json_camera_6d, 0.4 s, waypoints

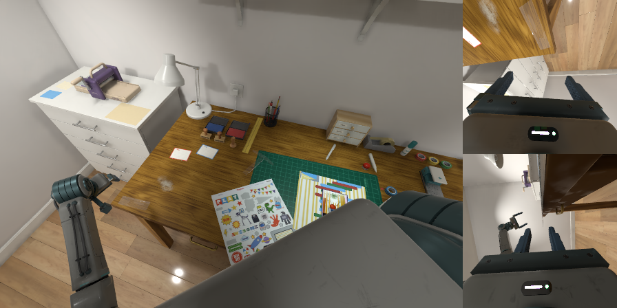R 70 435 712, -78 -48 40, 1 63 77, 36. L -480 136 743, -23 19 96, -69 66 -29, 110. Head -26 50. Camera 836, 0 -64 -77
{"right": {"position": [0.070, 0.435, 0.712], "rotation": [0.628, -0.604, 0.490, 0.006, 0.634, 0.773], "gripper": 0.036}, "left": {"position": [-0.480, 0.136, 0.743], "rotation": [0.690, 0.724, 0.022, -0.688, 0.665, -0.291], "gripper": 0.110}, "head": [-0.449, 0.878]}

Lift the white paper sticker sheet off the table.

{"right": {"position": [0.029, 0.414, 0.741], "rotation": [0.631, -0.602, 0.490, 0.006, 0.635, 0.772], "gripper": 0.036}, "left": {"position": [-0.480, 0.136, 0.743], "rotation": [0.689, 0.724, 0.023, -0.688, 0.664, -0.291], "gripper": 0.110}, "head": [-0.450, 0.878]}
